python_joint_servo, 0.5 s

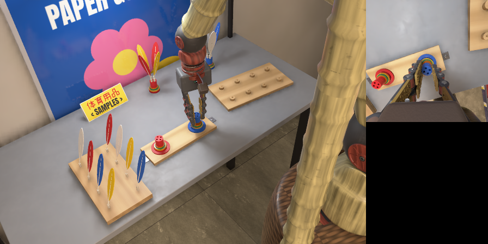R joints -18 18 39 92 0 31 18, 537 165 65, 0 0 -100, 1 -100 0, 23. Torso joints 285. Base. Camera -275 441 873, 69 -20 -70, -34 -94 -7
arm.servo_j([-0.315, 0.306, 0.687, 1.602, -0.004, 0.542, 0.311])
arm.gripper.move(0.023)
torso.move(0.285)
base.move(0.000, 0.000, 0.000)

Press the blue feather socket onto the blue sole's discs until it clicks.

arm.servo_j([-0.314, 0.322, 0.691, 1.592, -0.005, 0.532, 0.311])
arm.gripper.move(0.013)
